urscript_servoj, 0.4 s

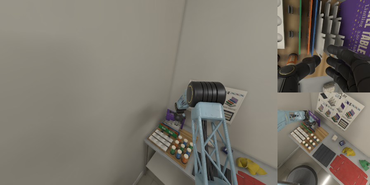R joints 0 41 -5 96 -11 27 35, 844 -92 192, 28 -16 -95, 82 -47 32, 12, tips 0 -19 176, 30 16 178, 0 16 178, -30 16 178. Torso joints 591. Base. Camera 30 218 952, 88 14 -46, 16 -99 0
servoj([-0.0002, 0.7175, -0.0945, 1.6696, -0.1848, 0.4668, 0.6136])
rq_move(234)
set_thumb([0.000, -0.019, 0.176])
set_index([0.030, 0.016, 0.178])
set_middle([0.000, 0.016, 0.178])
set_ring([-0.030, 0.016, 0.178])
set_torso([0.591])
set_base([0.000, 0.000, 0.0000])

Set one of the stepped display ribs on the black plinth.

servoj([-0.0795, 0.7905, -0.1676, 1.6357, -0.1823, 0.4243, 0.7312])
set_index([0.030, 0.017, 0.178])
set_middle([0.000, 0.017, 0.178])
set_ring([-0.030, 0.017, 0.178])
